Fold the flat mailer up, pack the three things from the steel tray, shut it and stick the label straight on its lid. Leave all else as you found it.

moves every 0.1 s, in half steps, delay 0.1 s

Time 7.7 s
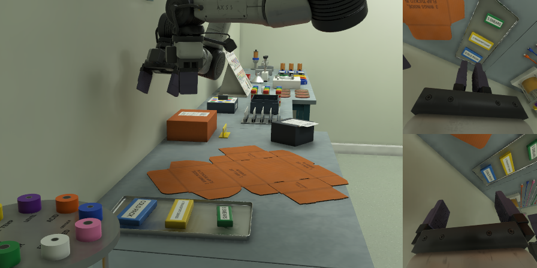C513 R471545559474590465580499440094e507533648 L492539517499600501514502401014e558489468

B504508490
hold
hold
hold
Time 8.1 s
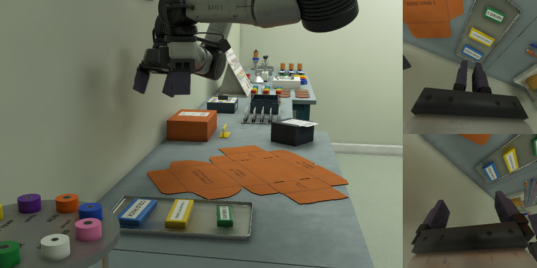C513 R470545558474590465579499439094e507533647 L490539516499600502513502401014e556489466

hold
hold
hold
R536522521506488499500 L531530508498510499500
R573544542513474499500 L561558515498520499500
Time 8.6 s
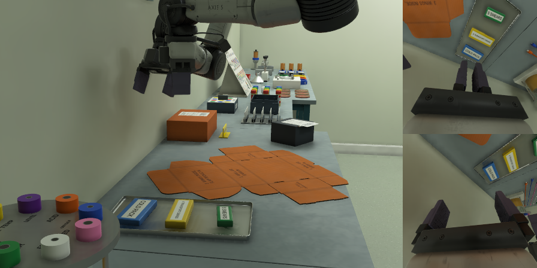C513 R471545558474590465579500439094e508533648 L491540516499600501512501401014e557489466

R598558555515468498500 L583576522498526499500
R594556553515468498500 L580572523497526498500
R587552549514470497500 L575570520497526498500
R590554553515468495500 L575572520497526498500
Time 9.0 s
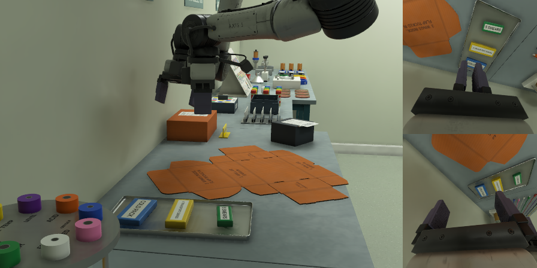C513 R489557569482594470591504459094e515535661 L507554520501600499494499400014e566493466

R593554552517468496500 L578572519497526498500
R590554553515468498500 L575570520498526499500
R588554552515470498500 L575570520498524499500
R590554553515470498500 L575572520497524498500
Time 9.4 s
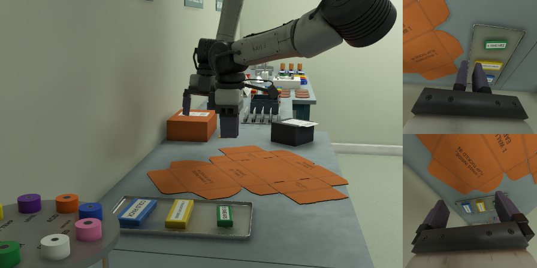C513 R508568580490597477598506481094e520535672 L522569524501600497475498403014e574496468

R590554553515468498500 L577572521497526498500
R590552553514468497500 L575570520497526498500e521520516
R590552553515470495500 L569570518497526498500e515522517
R588552552517470496500 L559570516498524499500e513524520
